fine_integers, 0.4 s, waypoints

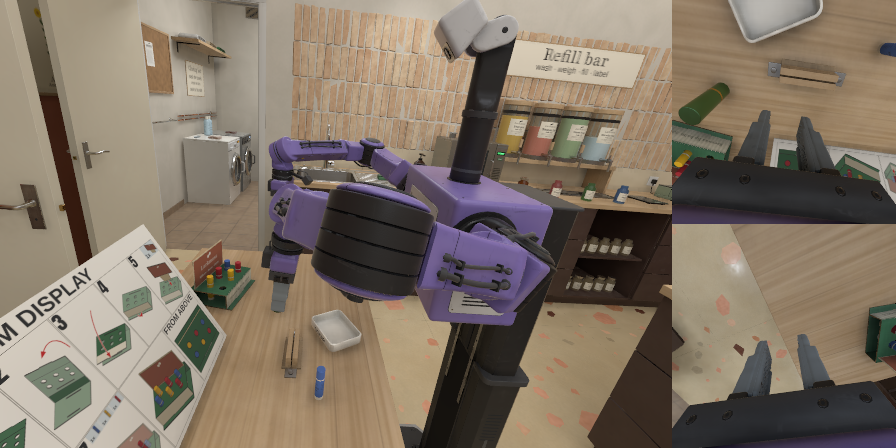R 480 -346 156, 0 0 -100, 17 98 0, 34. L 422 81 117, 10 -1 -99, 2 100 -1, 34. Base. Camera 349 645 512, -5 -93 -36, -100 2 9
47950,-34554,15551,2719,31273,-10,3380,42188,8074,11650,267,30391,-176,3401,0,0,0

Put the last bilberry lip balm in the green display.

47939,-34538,15565,2721,31268,-27,3380,32906,21775,9279,-1294,31350,15,3401,-2,-1,-2
